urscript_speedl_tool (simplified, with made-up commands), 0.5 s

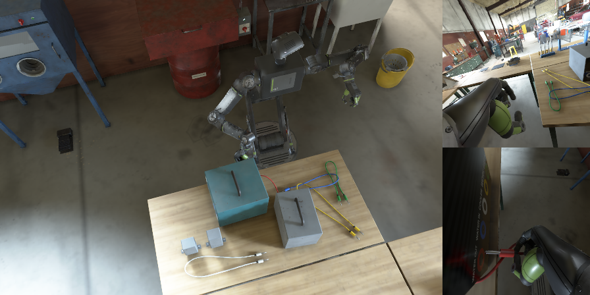R 30 2006 1039, 35 85 -41, -88 44 17, 0, tips 14 37 106, 20 54 109, 7 45 62, -10 43 55, -22 42 50. L 658 1705 1264, -15 91 -39, -54 26 80, 15, tips 17 -26 107, 17 -68 108, 6 -43 75, -10 -40 66, -21 -39 60. Base. Camera 2040, -5 86 51, 100 6 0

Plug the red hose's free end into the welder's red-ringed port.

right: speedl(in_tool([0.001, -0.002, 0.017, 0.00, 0.00, 0.00]), a=5)
right: rq_move(254)
right: set_thumb([0.000, 0.000, 0.000])
right: set_index([0.000, 0.000, 0.000])
right: set_middle([0.000, 0.000, 0.000])
right: set_ring([0.000, 0.000, 0.000])
right: set_little([0.000, 0.000, 0.000])
left: speedl(in_tool([0.000, 0.000, 0.000, 0.00, 0.00, 0.00]), a=5)
left: rq_move(214)
left: set_thumb([0.000, 0.000, 0.000])
left: set_index([0.000, 0.000, 0.000])
left: set_middle([0.000, 0.000, 0.000])
left: set_ring([0.000, 0.000, 0.000])
left: set_little([0.000, 0.000, 0.000])
set_base([0.000, 0.000, 0.000])
